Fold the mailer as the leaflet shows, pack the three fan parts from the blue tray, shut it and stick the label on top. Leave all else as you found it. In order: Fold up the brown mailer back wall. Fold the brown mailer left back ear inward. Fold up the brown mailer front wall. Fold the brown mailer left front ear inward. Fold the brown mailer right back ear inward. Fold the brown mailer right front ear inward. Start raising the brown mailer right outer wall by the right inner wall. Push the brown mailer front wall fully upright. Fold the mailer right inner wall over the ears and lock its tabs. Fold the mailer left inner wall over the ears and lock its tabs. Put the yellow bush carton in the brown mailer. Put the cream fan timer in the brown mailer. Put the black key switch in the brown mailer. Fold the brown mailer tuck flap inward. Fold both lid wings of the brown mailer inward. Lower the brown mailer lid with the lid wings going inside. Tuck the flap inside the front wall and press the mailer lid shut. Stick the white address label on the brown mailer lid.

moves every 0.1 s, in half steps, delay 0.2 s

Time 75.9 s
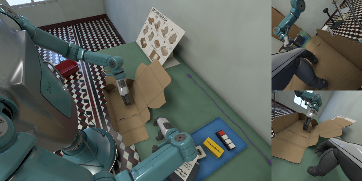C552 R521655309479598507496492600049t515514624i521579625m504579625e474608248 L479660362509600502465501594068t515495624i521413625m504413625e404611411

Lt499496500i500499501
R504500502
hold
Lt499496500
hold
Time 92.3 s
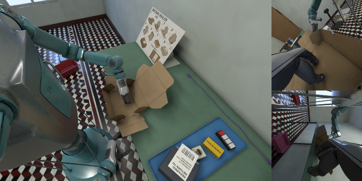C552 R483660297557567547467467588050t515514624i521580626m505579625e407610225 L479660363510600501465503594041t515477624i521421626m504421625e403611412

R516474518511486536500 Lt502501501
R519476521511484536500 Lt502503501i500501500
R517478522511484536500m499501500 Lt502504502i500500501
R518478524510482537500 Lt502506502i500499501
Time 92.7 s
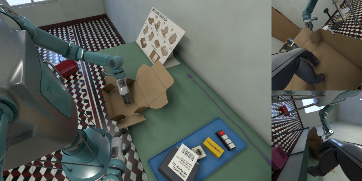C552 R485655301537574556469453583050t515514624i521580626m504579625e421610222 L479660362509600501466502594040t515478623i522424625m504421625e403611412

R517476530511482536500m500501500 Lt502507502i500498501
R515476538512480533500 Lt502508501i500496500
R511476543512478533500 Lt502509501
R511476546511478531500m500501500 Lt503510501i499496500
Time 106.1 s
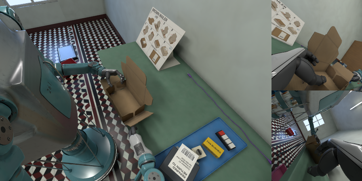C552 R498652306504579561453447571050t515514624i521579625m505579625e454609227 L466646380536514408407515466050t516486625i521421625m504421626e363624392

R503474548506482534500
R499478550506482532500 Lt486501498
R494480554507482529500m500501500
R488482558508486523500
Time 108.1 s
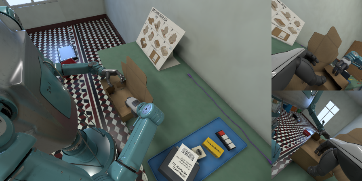C552 R490650335490598517449481584051t515514624i521579625m504581626e474607248 L466646380536514408407515466050t516485624i521421625m504420626e363624393

R501506502497500499500t500504500
R500512507493500497500t500505500
R499518513490500495500t500505500 Lt483502498
R500524512487500494500t500504500
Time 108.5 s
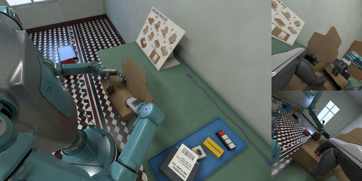C552 R490650335491598516449482584049t515516624i521579625m504581626e475607249 L466646380536514408407515466050t516486624i521421625m504421625e363624393

R501524509487500494500t500504500 Lm497500501
R502524503490500495500t500504500
R503522498492500495500t500501500i500499500 Lt483502499
R505520497t500505499i500495500m500497499
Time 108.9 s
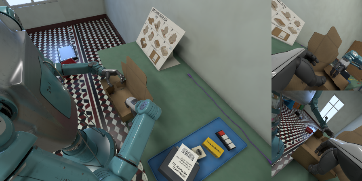C552 R490654337496600507448492585045t515521625i521580625m504581626e475608252 L466646380536514408407515466051t516486624i521421625m504420625e363624393

R505516497496500498500t500505499m500496499 Lt483501498
R505512497t500505499i500495500
R504510495t500504499i500496499m500497500 Lm498501500
R504508495i500496499
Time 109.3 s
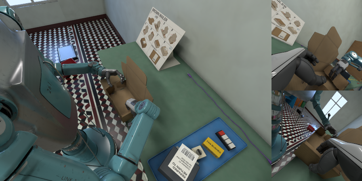C552 R490657336498600504448495585037t515525624i521576625m504577625e475608252 L466646380536514408407515466051t516486624i521421625m504420626e363624393

R505506497t500503500m500498500
R505504497i500497500
Rt500502500m500498500
R503502498t500503500i500496500m500498500 Lm497501499
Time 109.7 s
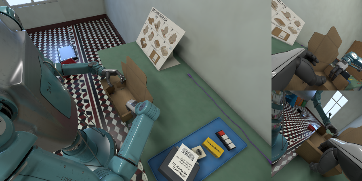C552 R491658335498600504448495585032t516528623i521575625m504576625e475608252 L466646380536514408407514466050t516486624i521421625m504421626e363624393

R503502498t500504499i500495500m500497500
R505502497t500505499i500494500m500497500
Rt500505498i500493499m500496499
R504502499t500506499i500493499
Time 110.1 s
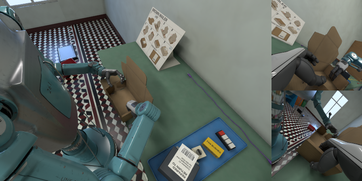C552 R491658334498600504448495585027t516531623i521573625m504574625e475608251 L466646380536514408407514466050t516486624i521421625m504421625e363624393

R503504501497500499500t500506499i500493499m500496500
R503504501493500497500t500506499i500493499m500497500
R501504502492500495500t501507498i499492498m500496499 Lt483502498
R501504504491500494500t501508498i499492498m500496499
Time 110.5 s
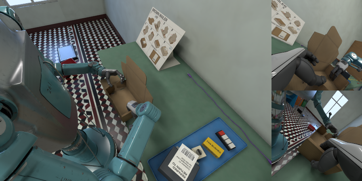C552 R492659334498600503448496586018t516536622i521568625m504570624e475608252 L466646380536514408407514466050t516486624i521421625m504421625e363624393

R501504504491500494500t501509497i499492498m500496499 Lm497500501
R501504504491500497500t501510497
R499504506493500497500t501512496i500494499m500497500 Lt484502498
R499504506496498498500t501512496i500494499
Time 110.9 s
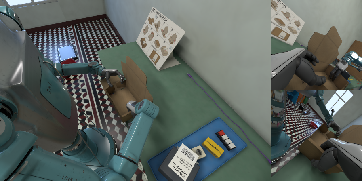C552 R492659333503600496449505586010t516538622i520562624m504565623e476607253 L466646380536514408407514466050t516486625i521421625m504421626e363624393

R499502506t501514495i500494498m500497500 Lm496500500
Rt501515494i500493498m500497499
Rt501516494i500493498m500497499
Rt501517493i500492498m500497499 Lt488500499i500501501m497502500
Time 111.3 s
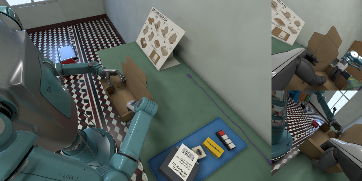C552 R492659333504600494448507585005t516540622i521560624m504561623e477607254 L466646380536514408407515466051t516486625i521421625m504420626e363624393

Rt502518492 L498510504t496494500i500506501m499507500
Rt502520492i500491497m500497500 L496490505t498488500i500512500m500513500
Rt502521491i499490496m500496499 L498472504503502501500t499488500i500513500m500513500
Rt502521491i499488495m500495498 L501458497508504497500t502495499i500507499m500506499
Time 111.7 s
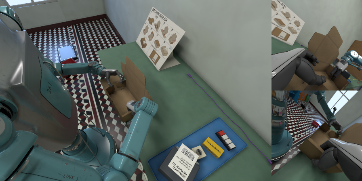C552 R492659334504600494448507585004t516541622i521560624m504561623e477607254 L466645380536515408407514466040t513481625i521426626m504426626e362624393

Ri499486495m500493498 L502462489516508492500t502496500i500504500m500503500
L503476479525512486500t501493499i500505499m500503499
L504486473531514485500t500501500i500501500m500501500e509496521
L505488471532516484500t500499500
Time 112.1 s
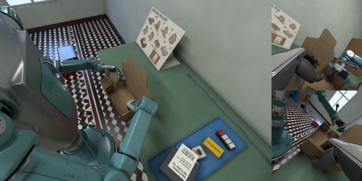C552 R492659334504600494448507585004t516542622i521560624m504561624e477607254 L466638378532524408406522473023t515473624i521435625m504434626e360623396

L506488472532516484500
L505488471531516485500
L504488469531514485500
L505488471532514484500
